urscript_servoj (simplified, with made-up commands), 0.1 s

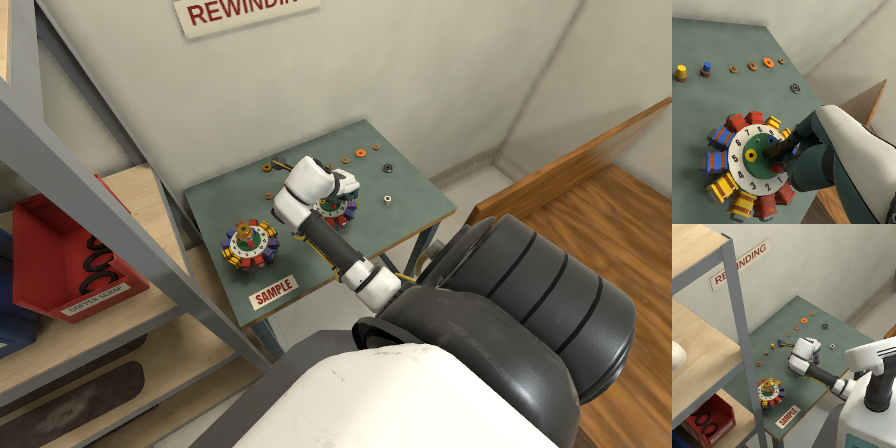R joints 4 13 102 -25 -97 73, 392 -406 908, 0 -2 -100, 21 -98 2, 0, tips 8 54 116, 18 50 121, 7 44 72, -10 40 65, -22 40 56. Torso joints 436. Base. Head -45 55. Camera 39 -56 1528, 40 -40 -82, -71 -71 0
servoj([0.0782, 0.2288, 1.7732, -0.4320, -1.6872, 1.2733])
rq_move(255)
set_thumb([0.008, 0.054, 0.116])
set_index([0.018, 0.050, 0.121])
set_middle([0.007, 0.044, 0.072])
set_ring([-0.010, 0.040, 0.065])
set_little([-0.022, 0.040, 0.056])
set_torso([0.436])
set_base([0.000, 0.000, 0.0000])
set_head([-0.7840, 0.9652])

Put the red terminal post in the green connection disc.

servoj([0.0708, 0.2028, 1.7437, -0.4459, -1.6684, 1.2788])
rq_move(158)
set_thumb([0.022, 0.003, 0.124])
set_index([0.015, 0.070, 0.127])
set_middle([0.007, 0.044, 0.074])
set_ring([-0.010, 0.040, 0.066])
set_little([-0.022, 0.040, 0.058])
set_base([0.000, 0.000, -0.0002])
